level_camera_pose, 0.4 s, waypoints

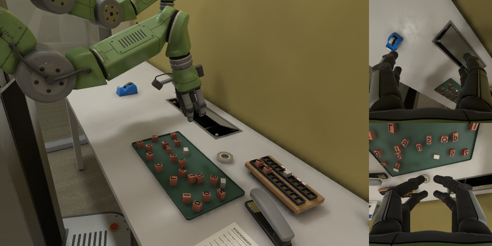R 46 336 681, 27 96 9, -32 1 95, 16, tips 18 -18 145, 18 14 144, -18 14 144, -18 -14 145. L -67 252 1150, 0 100 0, 95 0 -31, 126, tips 18 74 147, 18 -74 147, -18 -74 147, -18 74 147. Base. Camera 504, 3 48 88, 100 -6 0
R511584420527596509468501595016t500500500i500500500m500500500r500500500 L483563537500600500595500469126t500500500i500500500m500500500r500500500 B500500500

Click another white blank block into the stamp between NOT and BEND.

R511589425545589509481500598026t500497501i500508502m500508502r500493501
